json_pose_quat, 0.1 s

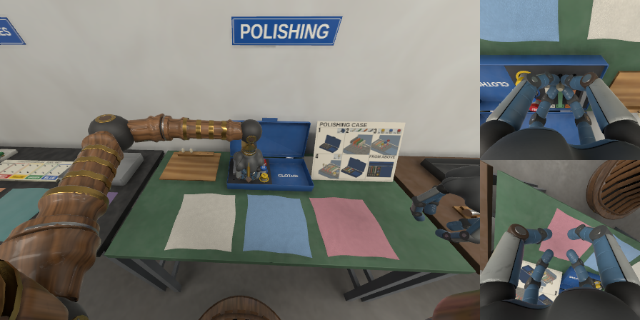R 359 -530 1079, 0 0 -100, 34 94 0, 50, tips 0 -35 179, 34 0 179, 0 34 179, -34 0 179. L 655 -15 927, 20 0 -98, -69 71 -14, 12, tips 0 16 179, 15 0 179, 0 -16 179, -18 1 178. Base. Camera 119 0 1493, 75 3 -66, 4 -100 0
{"right": {"position": [0.359, -0.530, 1.079], "rotation": [0.000, 0.174, 0.985, 0.000], "gripper": 0.050, "thumb": [0.000, -0.035, 0.179], "index": [0.034, 0.000, 0.179], "middle": [0.000, 0.034, 0.179], "ring": [-0.034, 0.000, 0.179]}, "left": {"position": [0.655, -0.015, 0.927], "rotation": [0.095, -0.381, 0.919, -0.038], "gripper": 0.012, "thumb": [0.000, 0.016, 0.179], "index": [0.015, 0.000, 0.179], "middle": [0.000, -0.016, 0.179], "ring": [-0.018, 0.001, 0.178]}, "base": [0.000, 0.000, 0.000]}

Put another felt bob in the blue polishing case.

{"left": {"position": [0.656, -0.015, 0.926], "rotation": [0.096, -0.381, 0.919, -0.038], "gripper": 0.000, "thumb": [0.000, 0.007, 0.174], "index": [0.001, 0.000, 0.171], "middle": [0.000, -0.004, 0.173], "ring": [-0.007, 0.001, 0.172]}}
